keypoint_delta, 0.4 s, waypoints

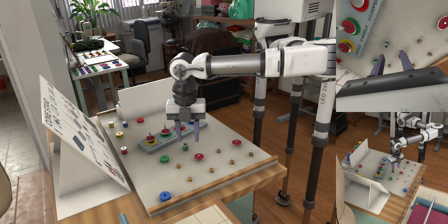R 19 429 697, 0 100 0, 99 1 -14, 41. Base. Camera 501, -4 44 90, 99 10 0

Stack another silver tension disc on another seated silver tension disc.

R527531464500500500500500500 B500500500
